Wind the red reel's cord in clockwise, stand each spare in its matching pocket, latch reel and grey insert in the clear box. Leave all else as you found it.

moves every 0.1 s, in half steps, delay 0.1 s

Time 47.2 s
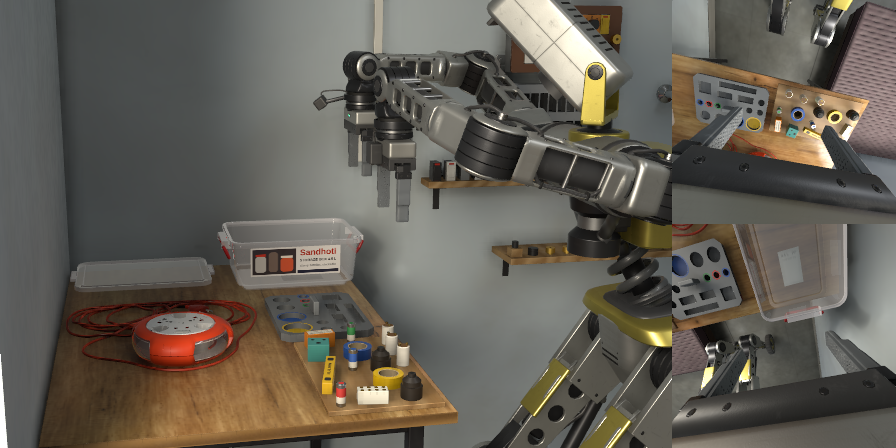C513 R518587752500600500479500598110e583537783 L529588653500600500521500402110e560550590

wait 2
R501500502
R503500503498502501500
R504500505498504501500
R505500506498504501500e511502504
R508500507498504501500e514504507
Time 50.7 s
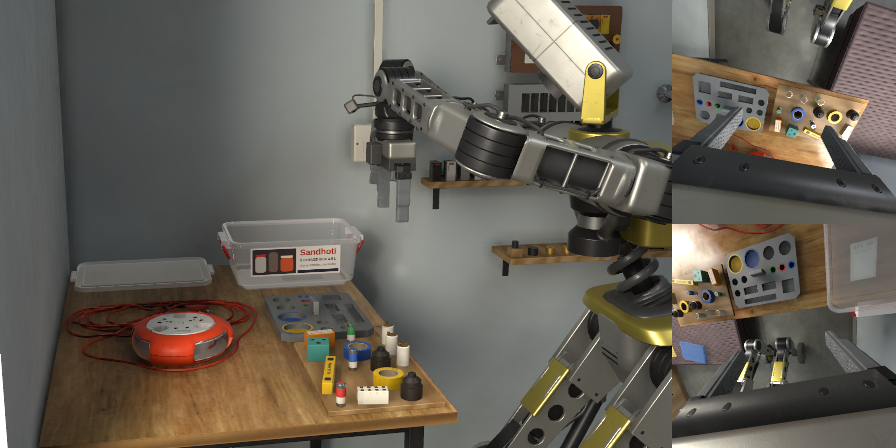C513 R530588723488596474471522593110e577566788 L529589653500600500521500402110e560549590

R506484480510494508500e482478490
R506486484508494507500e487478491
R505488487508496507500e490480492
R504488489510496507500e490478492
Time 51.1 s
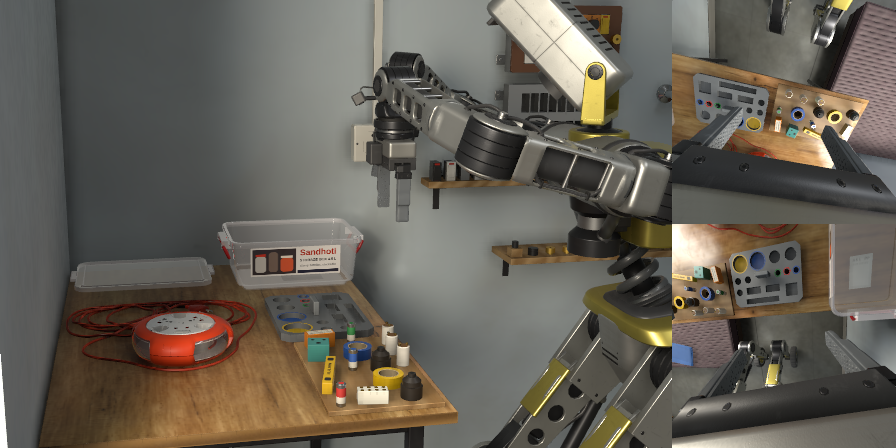C513 R531584718484597480465513593110e573561786 L529588653500600500521500402110e560550590

R505488491510498507500e491476491
R506490493507498506500e494480492
R505492496507498506500e496486495
R503494497506498504500e495486494
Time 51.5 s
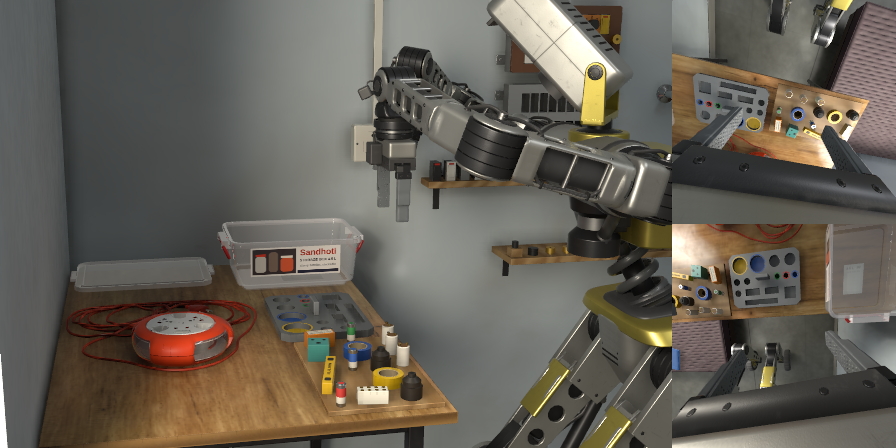C513 R532582716479597486463505593110e571556785 L529588653500600500521500402110e560550590

R501494497504500505500
R501496497503500503500
R502496499
hold
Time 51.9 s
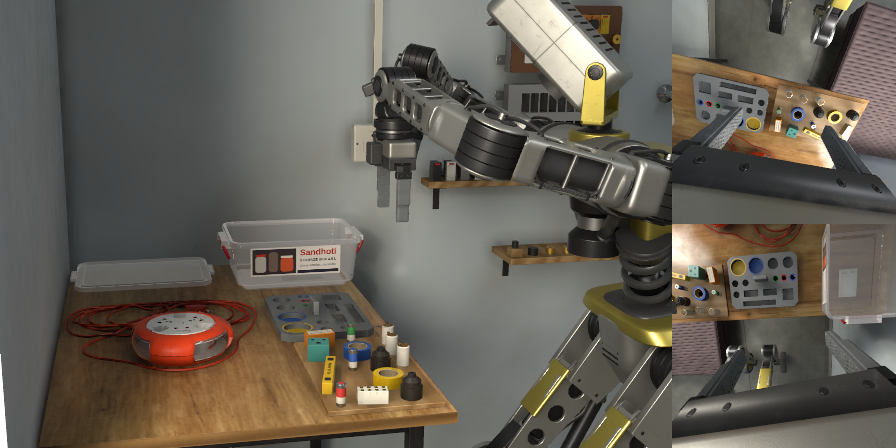C513 R532581716476597489463501593110e570554784 L529588653500600500521500402110e560550590

R500500500501500502500
hold
R500500500500500500500
hold
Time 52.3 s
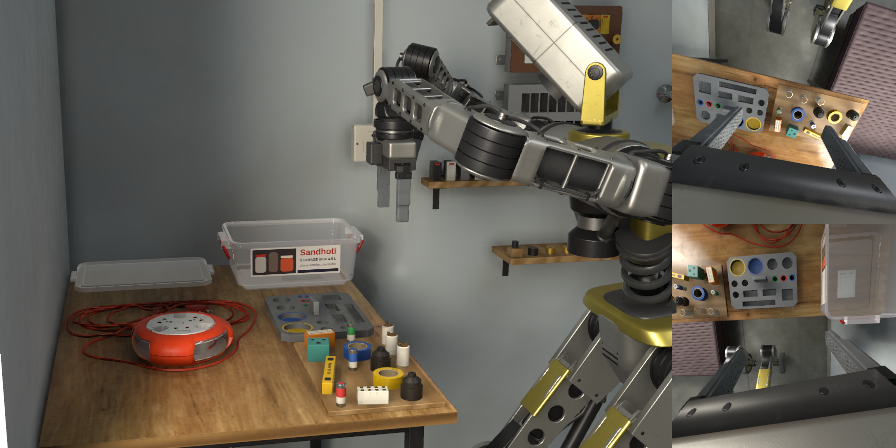C513 R533580716476597490463500593110e570554784 L529588653500600500521500402110e560550590

B502500499
B510500497
B523500493
B538500488
B550499485
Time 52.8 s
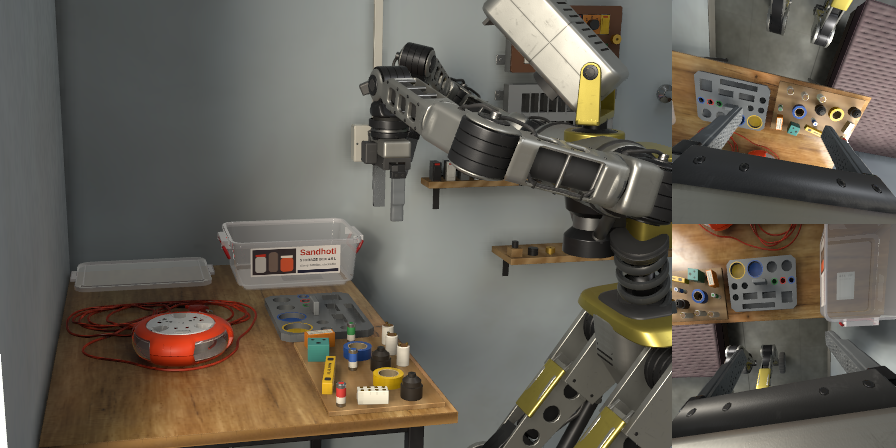C513 R529580716476597490463500593110e567554783 L525588653500600500520500402110e555550590

B558499482
B561499481
B560499481
B555499483
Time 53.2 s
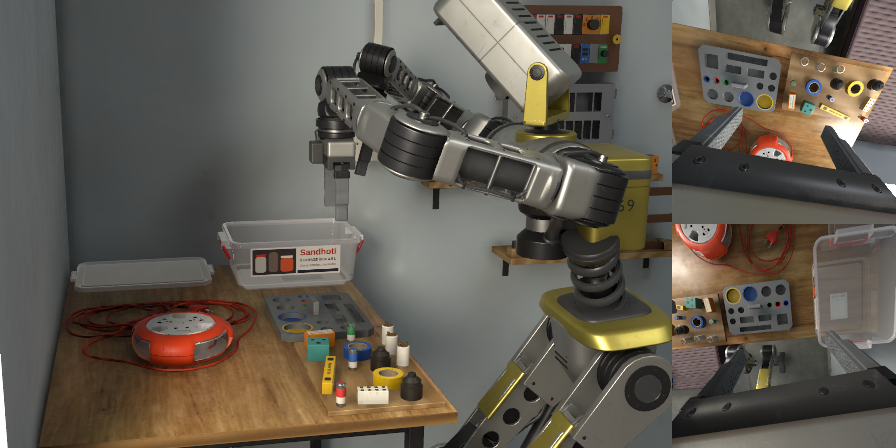C513 R509580717475597492468500595110e550554782 L501588654500600500515500401110e528550589

B546499486
B535500489
B520500493
hold
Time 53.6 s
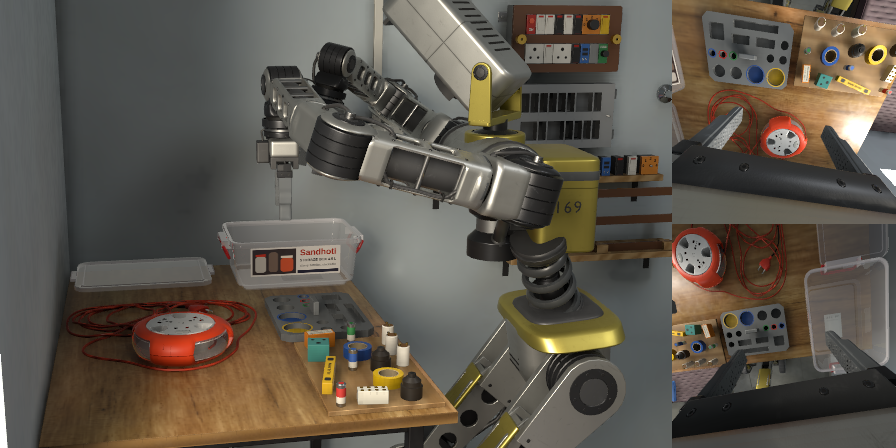C513 R490581718475597493472500596110e535554781 L481589656500600500510500401110e504550590

hold
hold
hold
hold
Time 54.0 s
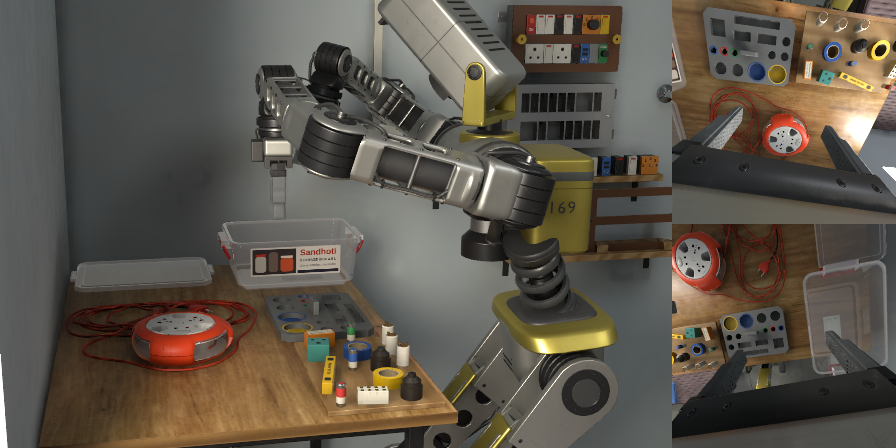C513 R490580718475597493473500596110e534554782 L480588656500600500510500400110e503550590

hold
L474510492498488505491
L443522482495474513475
L415534473491460519500
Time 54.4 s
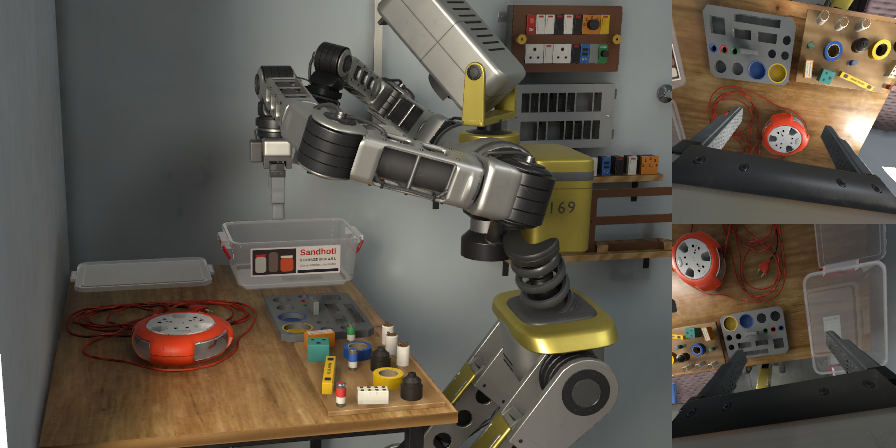C513 R490580718475597493473500596110e534554782 L479589656500600500511500401110e503550590

L399540467490452522484
L392544466489448525500
L394548465489450525491
L414550471492460521500
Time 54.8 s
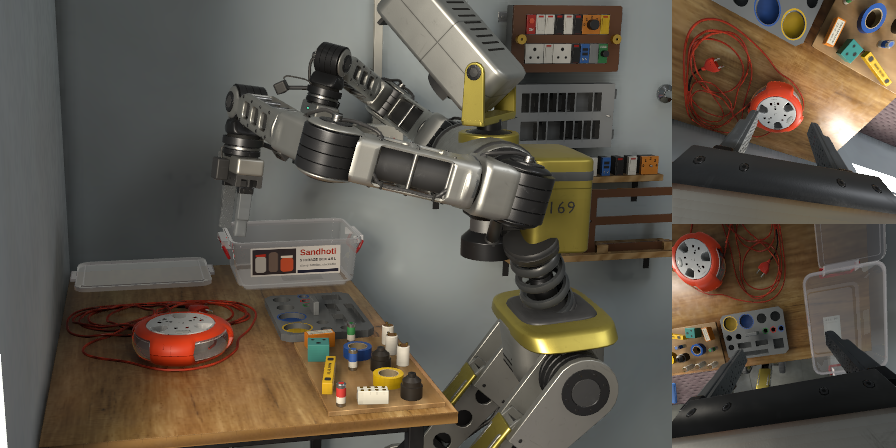C513 R489580718475597493473500596110e534554782 L460596650487599491540497409069e502552593

L437554478494470516500
L461558487496480511500
L477560493498488505500
L488560499
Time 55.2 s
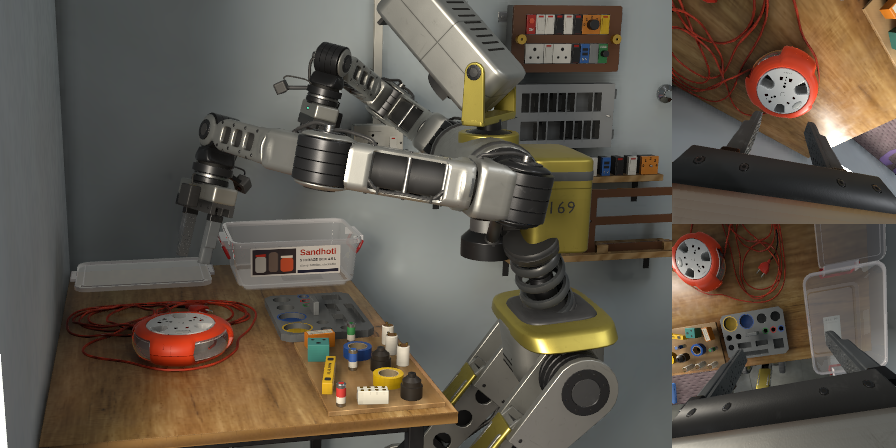C513 R489580718475597493473500596110e534554782 L444607645478596481564499423060e500557598

L496560500
L500560500499500503500
L502560499
L500558500
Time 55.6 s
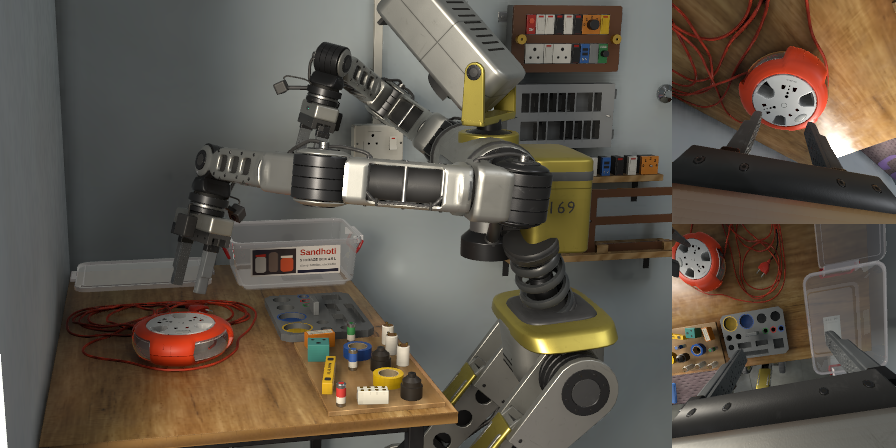C513 R489580718475597493473500596110e534554782 L442622644477595479567500425060e499564599

L500552500
L501532502
hold
L500500500
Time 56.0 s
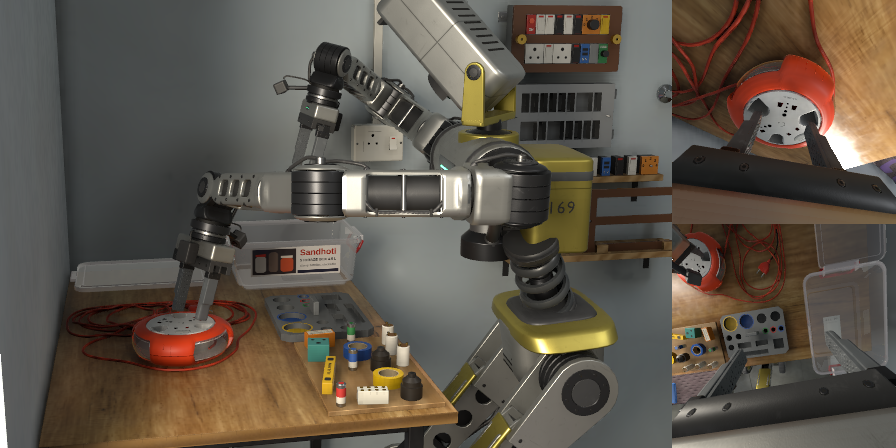C513 R489580718475597493473500596110e534554782 L442632644477595479567500425060e499569599

hold
hold
L500502500
L501506502499500498500
L500510504
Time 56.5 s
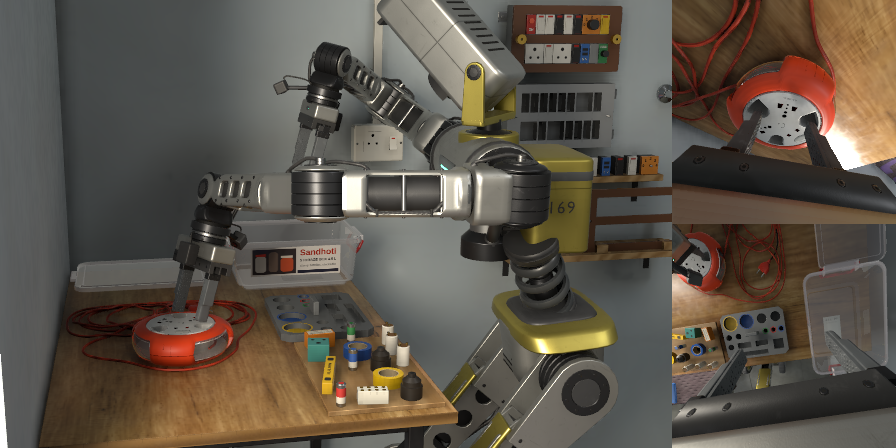C513 R489580718475597493473500596110e534554782 L442632644476595479567500425060e499569599

L502512504
L501510502
L503506503
L503502503505500496500
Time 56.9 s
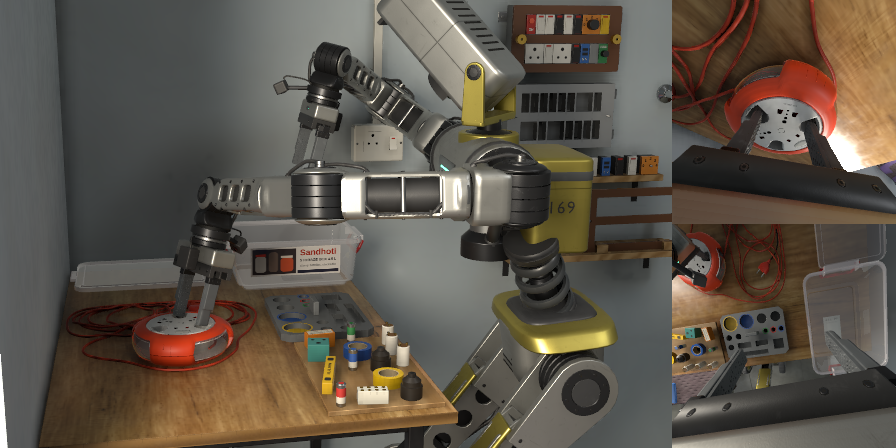C513 R489580718475597493473500596110e534554782 L442634645477595479567499425060e499570600

L503502503514502487500
L501502502520500480500
L501504502522500475500
L500506500521500477500
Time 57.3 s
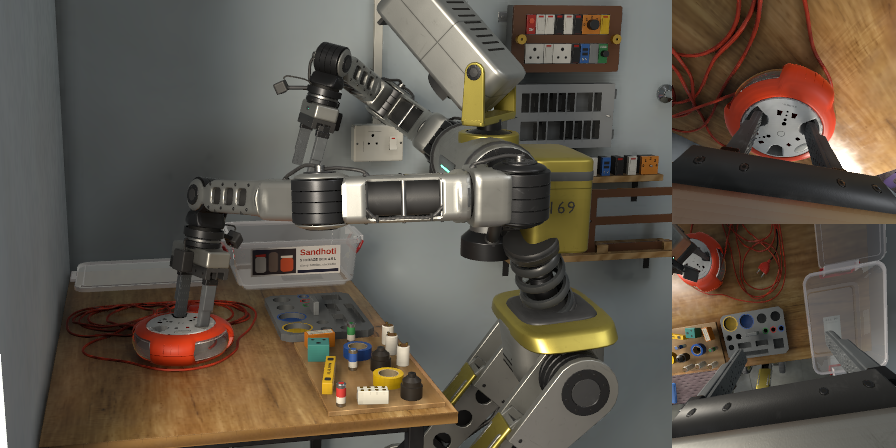C513 R489580718475597493473500596110e534554782 L443635645485598487566500425060e499572599

L500508500515500484500
L502510499510500489500
L500512500507500492500
L500512500
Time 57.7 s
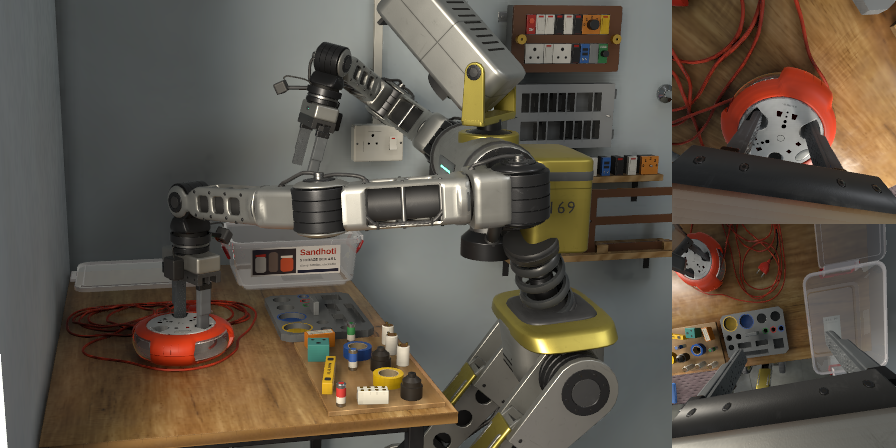C513 R489580718475597493473500596110e534554782 L443637645499600500566500425060e499574600

L500512500
L500510500
hold
L499502498499500498500
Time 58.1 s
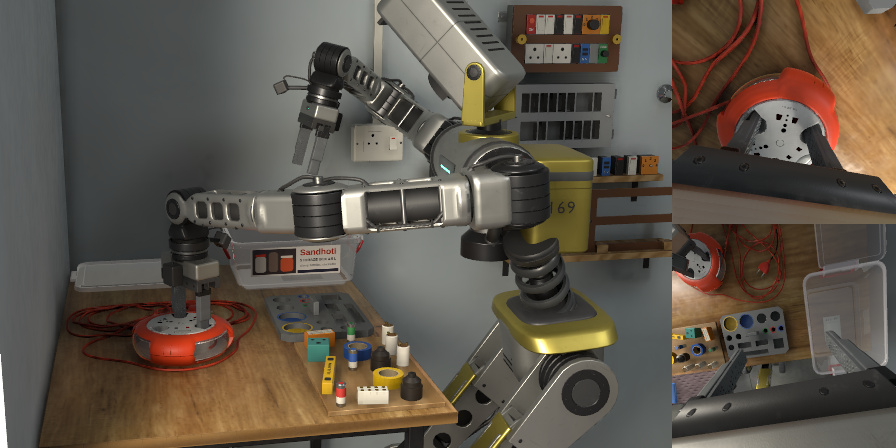C513 R489580718475597493473500596110e534554782 L443639645500600500566500425060e499576601

hold
hold
L501500502500500500489
hold
